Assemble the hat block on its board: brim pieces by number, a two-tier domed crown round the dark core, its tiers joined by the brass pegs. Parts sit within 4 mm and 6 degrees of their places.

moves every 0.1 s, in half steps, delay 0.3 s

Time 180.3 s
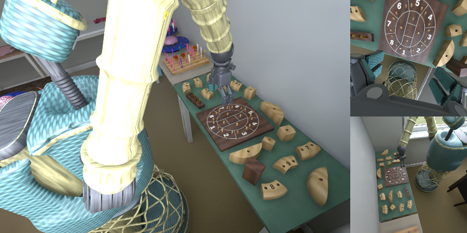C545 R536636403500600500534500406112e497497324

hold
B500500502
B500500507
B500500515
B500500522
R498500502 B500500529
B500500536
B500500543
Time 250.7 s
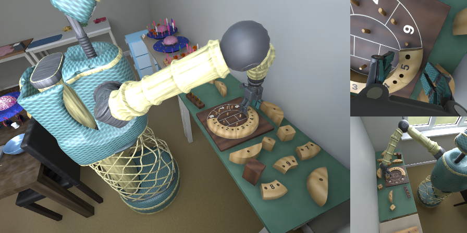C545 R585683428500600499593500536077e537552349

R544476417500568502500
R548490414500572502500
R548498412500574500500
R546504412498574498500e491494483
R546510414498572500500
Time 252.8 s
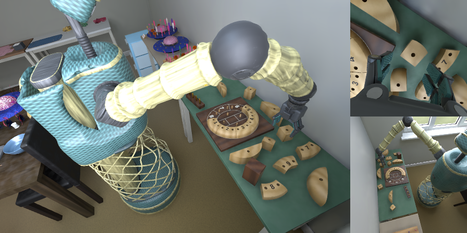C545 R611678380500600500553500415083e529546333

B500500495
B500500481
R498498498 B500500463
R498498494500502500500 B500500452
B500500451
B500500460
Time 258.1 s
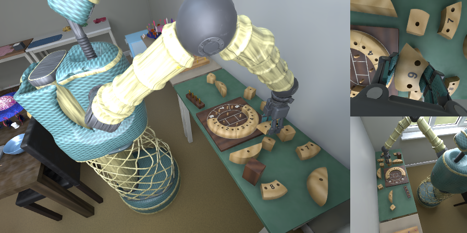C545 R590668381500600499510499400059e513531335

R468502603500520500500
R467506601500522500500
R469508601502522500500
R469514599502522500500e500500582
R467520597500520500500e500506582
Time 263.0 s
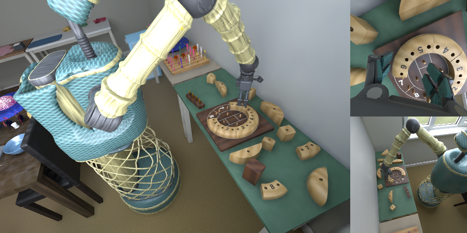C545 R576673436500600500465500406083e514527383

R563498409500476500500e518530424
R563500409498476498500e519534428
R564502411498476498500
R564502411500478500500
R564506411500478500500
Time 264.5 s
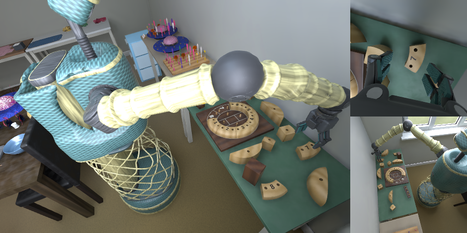C545 R630677360500600501533501406083e529561330

R500502502500500500500
R500500502
hold
hold
hold
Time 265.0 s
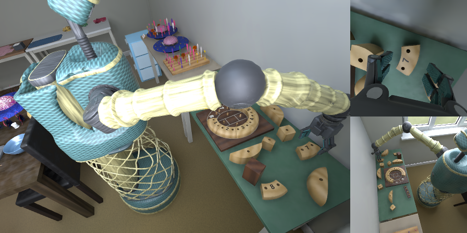C545 R632681357500600500536500407083e531565330

R500508500
R500522500
R500536500e508524497
R500546500
R500550498
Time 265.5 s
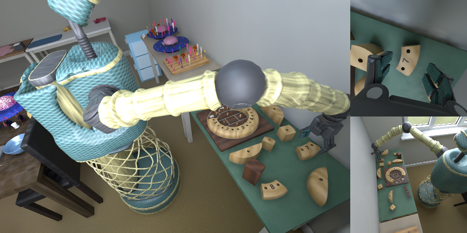C545 R633682357500600500536500407083e531566330

R500546500
R498534502
R498520502
R498508500
hold
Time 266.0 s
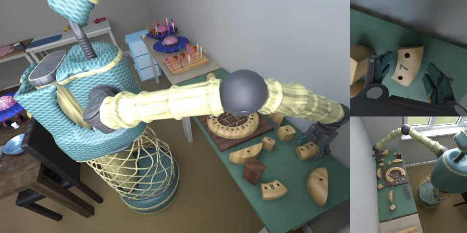C545 R633694357500600500536500407083e534573331

hold
R500498502500500500467
hold
hold
R498500500
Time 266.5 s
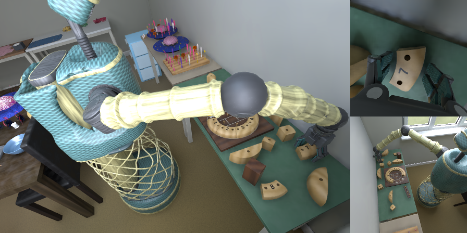C545 R633697357500600500536500407083e534575331

hold
hold
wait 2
R500484500
R500466500
R498436502
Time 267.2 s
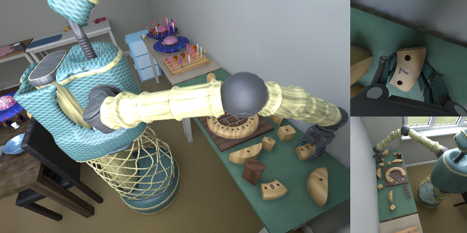C545 R633697357500600500536500407059e534575331

R493414509500494500500e479452486
R474414528500470500500
R450432550500446500500
R437452567500432500500
R429466575498426502500
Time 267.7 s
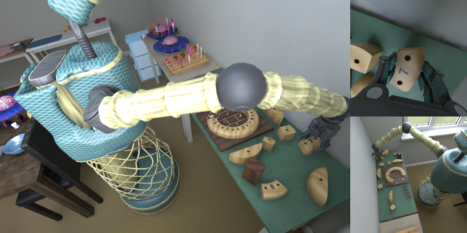C545 R631682358500600500540500408059e531567330

R427478576498422502500e481472485
R427484576500420502500
R427490576502420502500
R427490576502422500500
R426494578500422500500e494492494
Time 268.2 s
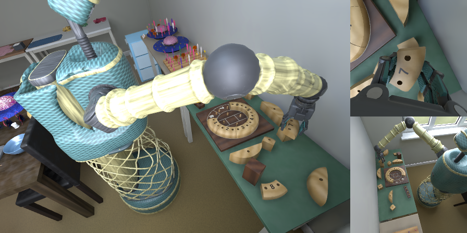C545 R613672377500600499589499454059e524553326

R426496578500422502500e498500496
R427500576500422502500e502502502
R427502576500422502500e505502508
R427504576500422500500e507504512
R427504576500422500500e509506515
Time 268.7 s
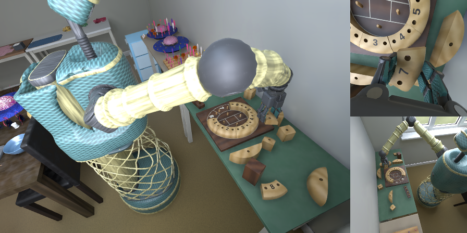C545 R593670398500600500596500528059e521550324

R427506576500422502500e511508519
R427510576500422502500e514510525
R427514576500422502500e516512529
R427514576500422500500e518512533
R427520574502424500500e521516539
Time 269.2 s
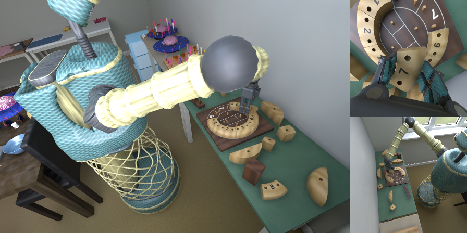C545 R572671418500600499550500587059e523550328

R431524569502428502500e521518543
R446526556500444502500e519522537
R465526539500462500500
R482520521502478500500
R490512507502490500500
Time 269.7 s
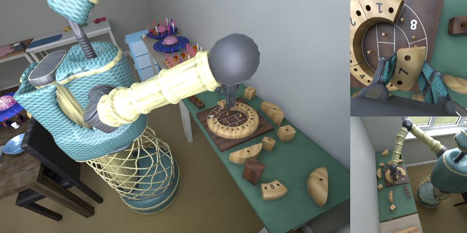C545 R553677438500600500480500598059e529554339

R496506500
R500502500
hold
hold
hold
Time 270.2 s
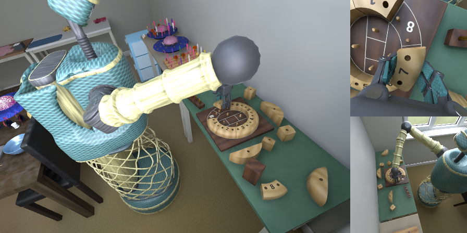C545 R549681442500600500466500594059e531557344

R496506502
R492514503498498502500
R494520502
R500524502
R500524500
R500522500
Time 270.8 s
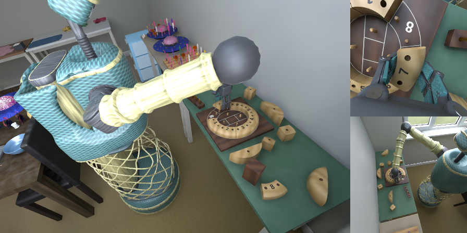C545 R548683442499600499465500594059e532558345

R500522500e508516505
R500524500e508518505
R500524500e506516506
R498522500e506516506
R498514500
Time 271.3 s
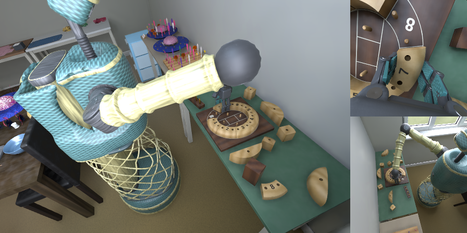C545 R549689442500600499465501594059e533561347

R498512500
hold
hold
R498506500
R498500500500500500513
R498498500
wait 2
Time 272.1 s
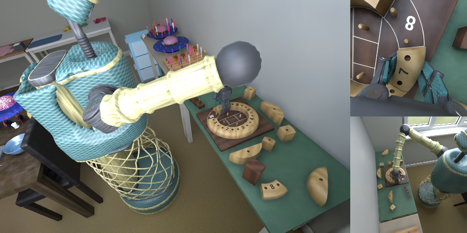C545 R549691442500600499465501594059e534563348

hold
hold
hold
R500486500
R500468500
R500442500e485474481
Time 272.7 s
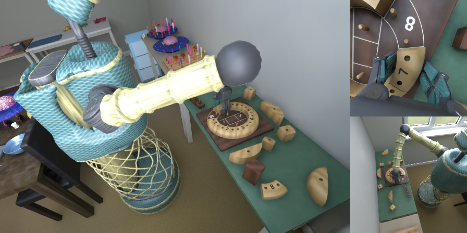C545 R548691442500600499465501594072e534562348

R501424492500500500497e478466468
R509432457500502500500e471468440
R516450423502504500500e468480414
R519466402502504500500e463488402
R521474398e461492405
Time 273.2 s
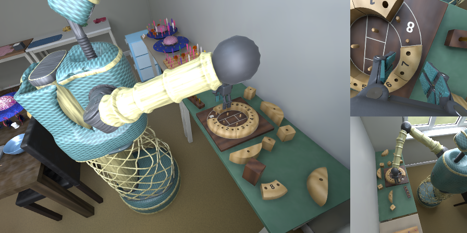C545 R549682442500600499465501594072e531556343

R521478400498502500500e461498409
R519480400498504500500e459502413
R521482398498504500500e455506413
R523486398498504500500e454510417
R521486400498504500500e454514421
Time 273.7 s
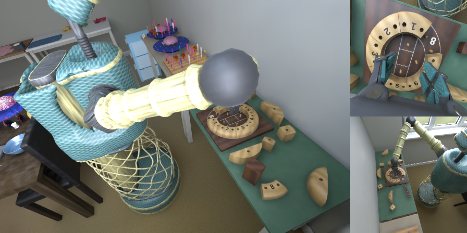C545 R554670417500600501468499595069e520553317

R521486398498504500500
R521486398
R521488398498504500500e449520430
R523488398498504500500
R521492398498504500500
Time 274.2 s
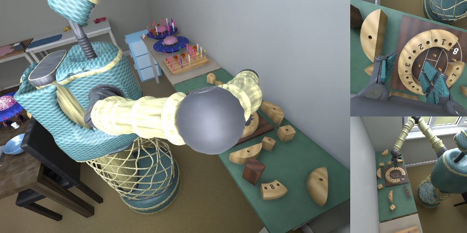C545 R560665388500600500472500596069e507556293

R521492398498504500500e449526440
R521492398498504500500e452532443
R521494398
R521496398498504500500
R521496398
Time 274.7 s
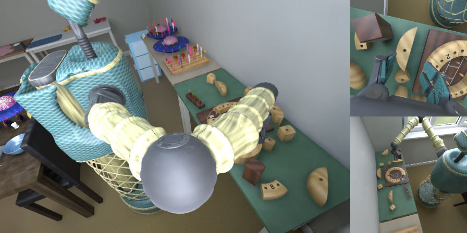C545 R565663360500600501475499597069e492563274

R521500398498504500500e459534461
R521504402498504498500e463538465
R519510406
R515512429498502500500
R509514453
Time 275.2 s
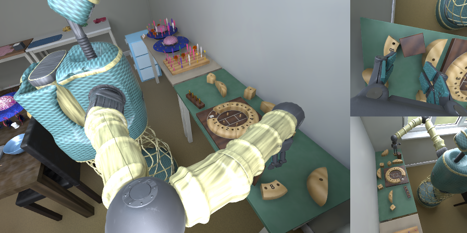C545 R571662332500600501478499598069e480572261

R506512475498502500500
R503510492
R500506500
hold
R500500502
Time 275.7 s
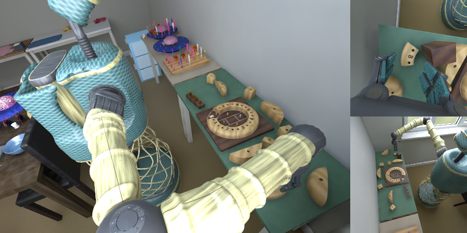C545 R575666314500600501480499598069e474577256

hold
hold
hold
R500510502500498500500
R504524502
R508540501500496500500
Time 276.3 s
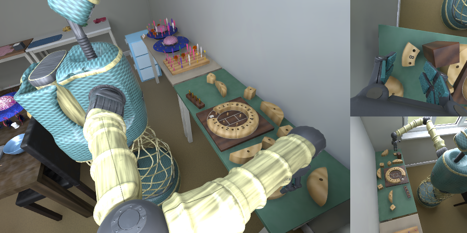C545 R575667314500600500480500598069e475577257

R510552503500494498500e519512507
R506558504e521518506
R502558502500498500500e519514507
R496558502e514514505
R496556504
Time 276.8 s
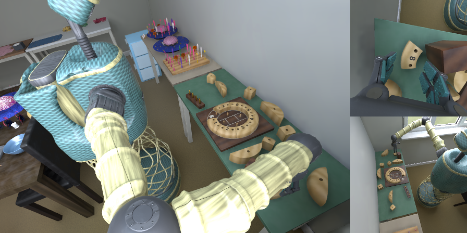C545 R577677314500600500477500597069e478579258

R494552502
R494546500
R496534502
R498522502
R498510500
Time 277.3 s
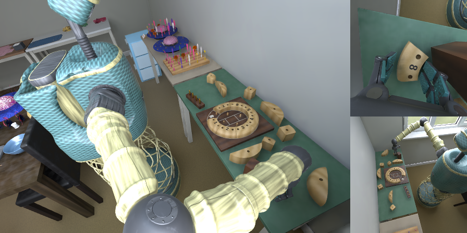C545 R576693315499600500476500597069e483582260

R498502500
hold
R500498502500500500482
hold
hold
